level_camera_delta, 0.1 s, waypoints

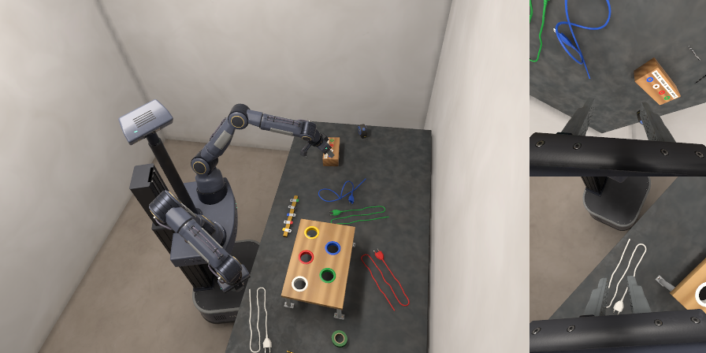R -323 1369 622, -9 98 18, 85 -1 53, 27. L 93 1384 1295, 37 90 24, -54 0 84, 64. Camera 2440, -12 76 64, 99 15 0

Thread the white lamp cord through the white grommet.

R500540510507533503497 L497498499500501500500
